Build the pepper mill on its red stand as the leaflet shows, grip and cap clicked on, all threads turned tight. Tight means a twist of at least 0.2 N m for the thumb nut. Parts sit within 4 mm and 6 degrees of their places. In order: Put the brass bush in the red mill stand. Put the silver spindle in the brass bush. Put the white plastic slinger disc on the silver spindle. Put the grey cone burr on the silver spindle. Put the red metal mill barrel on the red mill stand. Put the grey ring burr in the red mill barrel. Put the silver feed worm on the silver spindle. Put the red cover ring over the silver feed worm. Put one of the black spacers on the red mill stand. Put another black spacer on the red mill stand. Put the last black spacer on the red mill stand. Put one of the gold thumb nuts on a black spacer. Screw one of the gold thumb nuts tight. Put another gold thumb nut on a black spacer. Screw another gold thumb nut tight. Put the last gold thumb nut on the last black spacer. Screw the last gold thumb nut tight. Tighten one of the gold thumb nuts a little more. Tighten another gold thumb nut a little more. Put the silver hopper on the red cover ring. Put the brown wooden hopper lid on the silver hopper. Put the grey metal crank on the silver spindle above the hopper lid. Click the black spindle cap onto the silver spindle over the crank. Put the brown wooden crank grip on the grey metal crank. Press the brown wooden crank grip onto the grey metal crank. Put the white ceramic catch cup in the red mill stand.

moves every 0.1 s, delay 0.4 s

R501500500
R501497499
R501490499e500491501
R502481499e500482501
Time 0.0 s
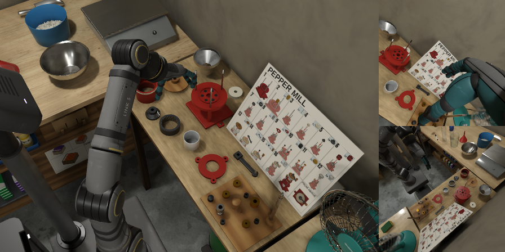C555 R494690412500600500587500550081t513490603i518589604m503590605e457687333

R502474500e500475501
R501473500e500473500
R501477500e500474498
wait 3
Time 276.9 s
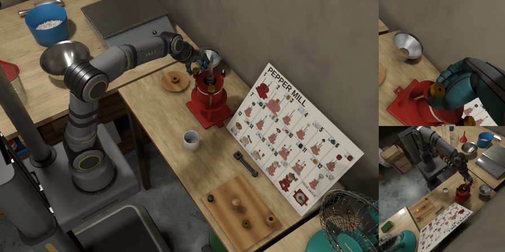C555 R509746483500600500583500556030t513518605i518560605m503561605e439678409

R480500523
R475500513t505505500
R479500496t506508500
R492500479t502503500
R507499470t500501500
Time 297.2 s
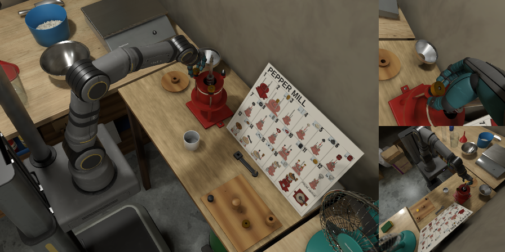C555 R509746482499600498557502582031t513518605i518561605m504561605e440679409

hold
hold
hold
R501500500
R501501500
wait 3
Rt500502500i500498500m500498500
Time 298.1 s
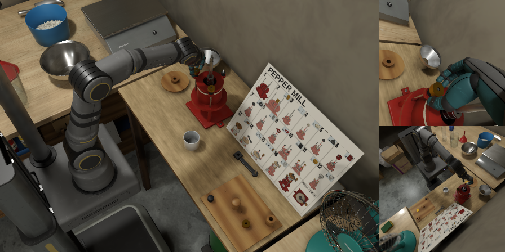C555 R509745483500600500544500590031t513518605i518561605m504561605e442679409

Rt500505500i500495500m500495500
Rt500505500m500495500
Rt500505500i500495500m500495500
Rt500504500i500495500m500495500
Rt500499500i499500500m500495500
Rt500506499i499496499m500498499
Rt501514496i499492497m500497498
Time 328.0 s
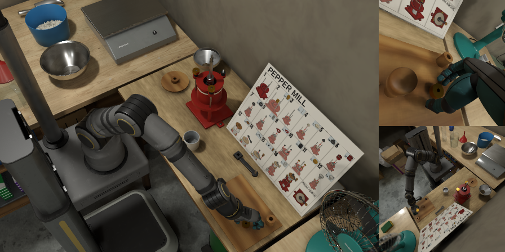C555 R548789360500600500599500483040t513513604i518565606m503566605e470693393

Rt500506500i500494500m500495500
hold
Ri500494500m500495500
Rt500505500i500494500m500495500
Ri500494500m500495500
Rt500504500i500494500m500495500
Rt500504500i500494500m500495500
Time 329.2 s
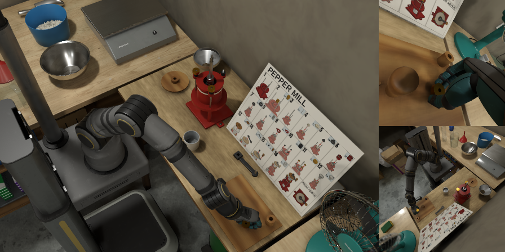C555 R548790360500600500599500483021t513521605i518554606m503555605e470694393

R501495501t501513497m500497499
R501485501501500501500
R503475507502500502500i500491497m500496499
R505467517503500503500
R508462531504501504500t502513497
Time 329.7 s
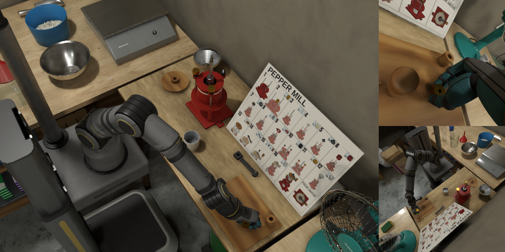C555 R548790360500600500599500483018t512522604i518552605m503554605e470694393

R510461544504503504500
R510462554503504504500t502514496i499490497
R508464561503505503500
R506466564502506502500t502515496m501495498
R503468566502506501500t502516495i499489496
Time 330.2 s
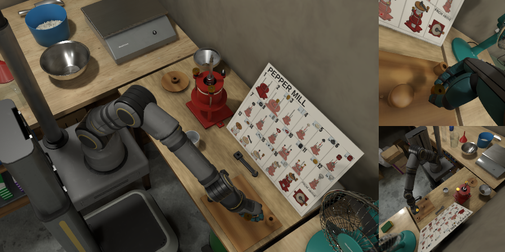C555 R550780365498600503598503483017t512523604i518552605m503554605e469690400

R501470566501507501500
R499471567501507501500i499488496
R498472567501507501500
R496473568501507501500
R494474568501508500500
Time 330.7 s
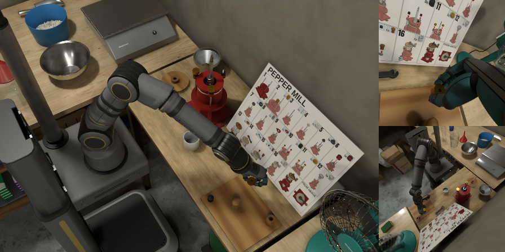C555 R552766389494600507597507476017t513523604i518552606m503554605e463684415

R492475569500508500500
R491476568500508500500
R489476568500508500500
R488477568500508500500
R486478568499508499500
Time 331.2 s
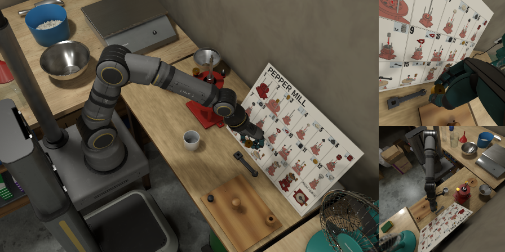C555 R551754416494599509594509467017t513523604i518552606m504554605e454680425

R484479568499509499500
R483480568498509499500
R481481568498509499500
R480483568497510499500e499512534
R479487565496511499500
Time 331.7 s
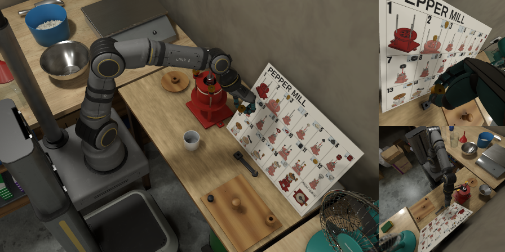C555 R546745444496600509590508457017t513523604i518552606m504554605e449680431

R480492560495511499500
R483500547495510499500
R489509530496508499500
R494513515497505499500
R498510506
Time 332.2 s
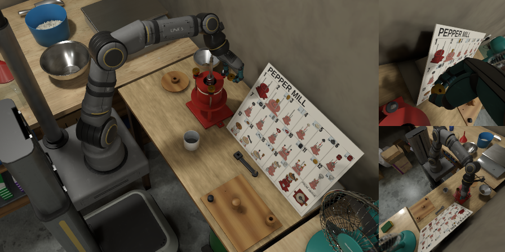C555 R538737472498600506583504445017t513523604i518552606m504554605e448683442

hold
hold
hold
hold
hold
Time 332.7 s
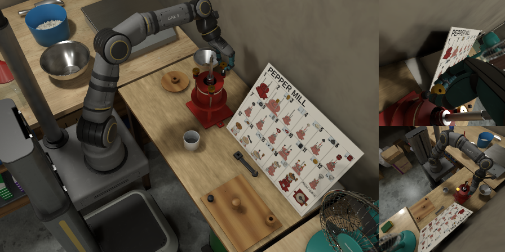C555 R533740485500600500577500436017t513523604i518552606m504554605e449689452

hold
R501500498
R501500497
hold
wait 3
R501500500500500499500
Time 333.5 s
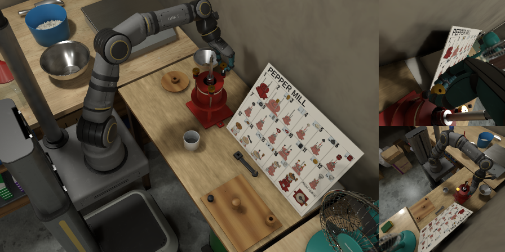C555 R533740484500600500577500436017t513523604i518552606m504554605e449689452

R501501501501500497500
R501503501
R501504501
R501505500
R501506500
R500506500
R500506500
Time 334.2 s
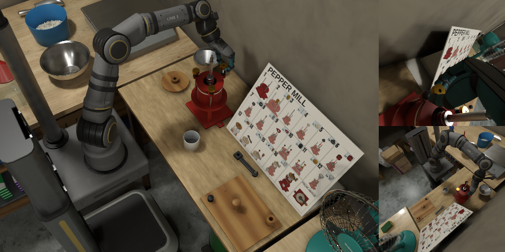C555 R534741484503600501577498436017t513523604i518552606m504554605e448688452

hold
hold
Rt503515496m500494498
hold
hold
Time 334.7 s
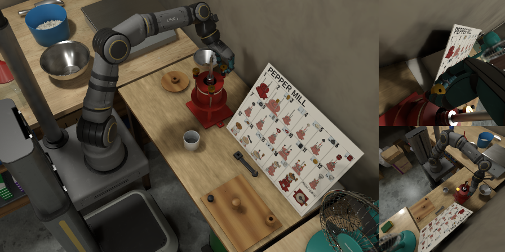C555 R534743485503600501577498436017t513523604i518552606m504554605e448689452

R501502499
R501504498500502500500
R501505498500508500500
R501503498500515500500
R501501498500521500500
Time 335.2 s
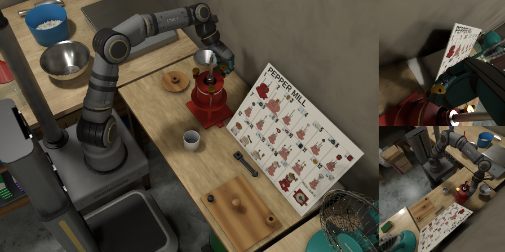C555 R534744484503600501577498436017t513523604i518552606m503554605e448689452

R501501499500523500500
R500501499500517500500
hold
R500501499
hold
